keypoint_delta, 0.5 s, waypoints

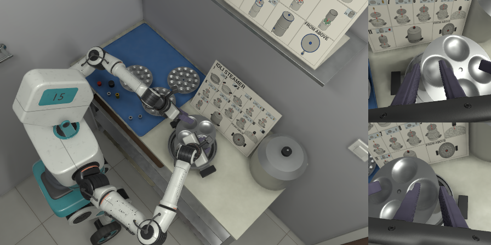R 175 1335 596, 37 77 52, 48 32 -82, 39. L 100 1336 726, 63 77 8, 49 -32 -81, 39. Base. Camera 2394, 5 88 46, 100 -6 0

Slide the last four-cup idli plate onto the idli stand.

R497505504499499499495498507 L501505495498498497505497490 B500500500
